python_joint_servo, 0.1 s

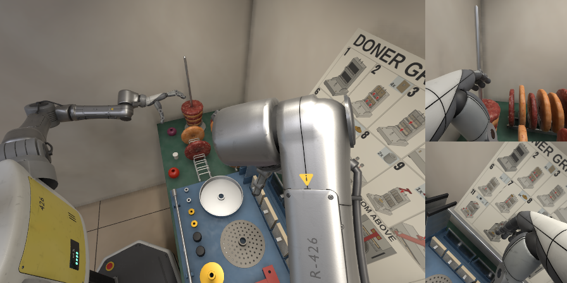R joints 89 59 -43 95 -107 100 -131, 620 -170 511, 0 0 -100, 100 0 0, 104, tips 9 -10 133, 25 112 135, 7 113 135, -11 113 131. L joints -15 74 -1 115 47 -13 63, 575 493 227, 48 -52 -71, -88 -29 -39, 104, tips 6 34 119, 25 -136 119, 6 -136 119, -11 -136 115. Torso joints 688. Base. Camera 400 -318 899, 28 60 -75, 88 -46 -4
right.servo_j([1.552, 1.036, -0.744, 1.659, -1.863, 1.751, -2.278])
right.gripper.move(0.104)
right.move_thumb(0.009, -0.010, 0.133)
right.move_index(0.025, 0.112, 0.135)
right.move_middle(0.007, 0.113, 0.135)
right.move_ring(-0.011, 0.113, 0.131)
left.servo_j([-0.270, 1.291, -0.012, 2.009, 0.814, -0.221, 1.096])
left.gripper.move(0.104)
left.move_thumb(0.006, 0.034, 0.119)
left.move_index(0.025, -0.136, 0.119)
left.move_middle(0.006, -0.136, 0.119)
left.move_ring(-0.011, -0.136, 0.115)
torso.move(0.688)
base.move(0.000, 0.000, 0.000)

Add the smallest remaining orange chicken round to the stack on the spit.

right.servo_j([1.553, 1.036, -0.744, 1.657, -1.863, 1.751, -2.278])
right.move_ring(-0.011, 0.114, 0.131)
left.servo_j([-0.207, 1.316, -0.077, 2.031, 0.707, -0.288, 1.080])
left.gripper.move(0.103)
